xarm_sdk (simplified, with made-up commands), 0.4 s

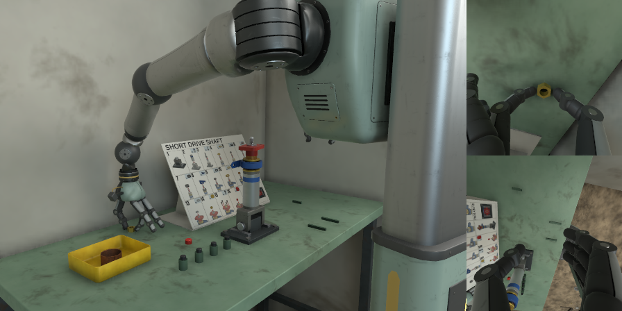R 457 -308 279, 0 0 -100, -85 -53 0, 63, tips 0 -41 144, 23 40 146, 0 40 146, -23 39 147. L 668 297 18, -1 0 -100, 83 55 -1, 26, tips 0 24 144, 23 -100 130, 0 -20 146, -23 -99 132. Base. Camera -437 635 423, 83 -54 -16, -55 -84 0
right.set_servo_cartesian([457.1, -308.2, 279.3, -179.8, 0.0, -58.3])
right.set_gripper_position(425)
right.move_thumb(0.0, -41.2, 144.5)
right.move_index(23.0, 39.5, 146.3)
right.move_middle(0.0, 39.5, 146.4)
right.move_ring(-23.0, 39.4, 146.6)
left.set_servo_cartesian([667.9, 296.9, 17.6, -179.4, -0.2, 123.7])
left.set_gripper_position(177)
left.move_thumb(0.0, 23.6, 144.2)
left.move_index(23.0, -100.3, 130.4)
left.move_middle(0.0, -20.3, 145.7)
left.move_ring(-23.0, -99.4, 132.0)
base.move(0.0, 0.0, 0.0)

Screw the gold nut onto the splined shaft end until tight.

right.set_servo_cartesian([457.3, -308.0, 279.3, -179.8, 0.0, -58.3])
right.set_gripper_position(430)
right.move_thumb(0.0, -41.7, 144.5)
right.move_index(23.0, 39.9, 146.4)
right.move_middle(0.0, 39.9, 146.5)
right.move_ring(-23.0, 39.8, 146.6)
left.set_servo_cartesian([667.8, 296.5, 17.0, -179.4, -0.2, 123.6])
left.set_gripper_position(136)
left.move_thumb(0.0, 19.7, 144.5)
left.move_index(23.0, -102.1, 129.3)
left.move_middle(0.0, -17.3, 146.4)
left.move_ring(-23.0, -102.9, 128.6)
